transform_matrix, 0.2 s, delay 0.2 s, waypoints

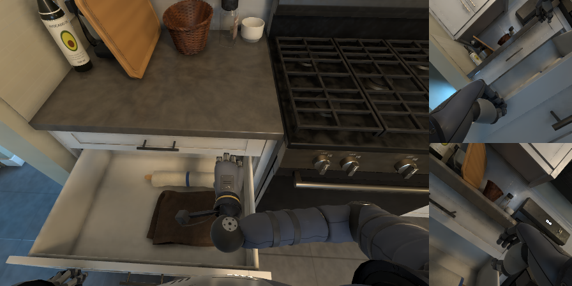R 408 -41 848, 57 -6 -82, 82 -8 57, 32, tips 15 23 125, 21 70 125, 4 70 125, -13 71 122, -28 73 109. L 157 360 737, 56 -6 -83, -82 8 -56, 0, tips 14 -41 124, 21 -52 126, 4 -50 125, -13 -51 122, -27 -53 109. Base. Camera 123 -3 1396, 58 -3 -81, -5 -100 0
right matrix: 0.099 0.816 0.570 0.408 0.995 -0.080 -0.058 -0.041 -0.002 0.573 -0.820 0.848; gripper: 0.032; thumb: 0.015 0.023 0.125; index: 0.021 0.070 0.125; middle: 0.004 0.070 0.125; ring: -0.013 0.071 0.122; little: -0.028 0.073 0.109
left matrix: -0.102 -0.822 0.561 0.157 -0.995 0.084 -0.059 0.360 0.002 -0.564 -0.826 0.737; gripper: 0.000; thumb: 0.014 -0.041 0.124; index: 0.021 -0.052 0.126; middle: 0.004 -0.050 0.125; ring: -0.013 -0.051 0.122; little: -0.027 -0.053 0.109
base: 0.000 0.000 0.000

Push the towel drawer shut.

right matrix: 0.098 0.818 0.567 0.408 0.995 -0.081 -0.056 -0.040 0.000 0.569 -0.822 0.847; gripper: 0.031; index: 0.021 0.069 0.125; middle: 0.004 0.069 0.125
left matrix: -0.101 -0.823 0.559 0.155 -0.995 0.084 -0.055 0.360 -0.001 -0.562 -0.827 0.713; thumb: 0.015 -0.046 0.123; index: 0.021 -0.049 0.125; ring: -0.013 -0.052 0.122; little: -0.027 -0.053 0.110
